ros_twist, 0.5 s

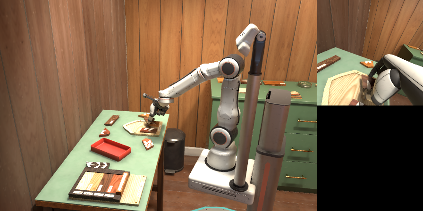R 554 -164 59, 39 3 -92, 27 -96 8, 26, tips 21 34 176, 22 100 178, 9 64 89, -14 61 79, -31 59 72. Base. Camera -147 1350 874, 36 -84 -40, -92 -39 1

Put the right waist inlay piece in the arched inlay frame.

twist: {linear: {x: -0.001, y: 0.000, z: -0.011}, angular: {x: 0.00, y: -0.01, z: 0.00}}
gripper: {position: 0.011}
thumb: {thumb_x: 0.000, thumb_y: 0.000, thumb_z: 0.000}
index: {index_x: 0.000, index_y: 0.000, index_z: 0.000}
middle: {middle_x: 0.000, middle_y: 0.000, middle_z: 0.000}
ring: {ring_x: 0.000, ring_y: 0.000, ring_z: 0.000}
little: {little_x: 0.000, little_y: 0.000, little_z: 0.000}
cmd_vel: {linear: {x: 0.000, y: 0.000}, angular: {z: 0.000}}
